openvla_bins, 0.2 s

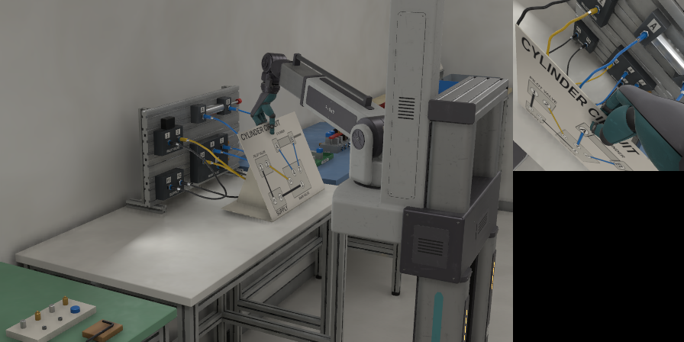R 46 -134 2577, 42 90 5, -83 37 41, 0, tips 15 43 122, 20 54 121, 5 53 123, -13 51 120, -27 63 107. Base. Camera 809, 0 -96 -27

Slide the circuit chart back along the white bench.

114 126 135 128 128 128 0 128 127 128 127 127 127 128 128 128 128 127 127 128 128 128 128 128 128
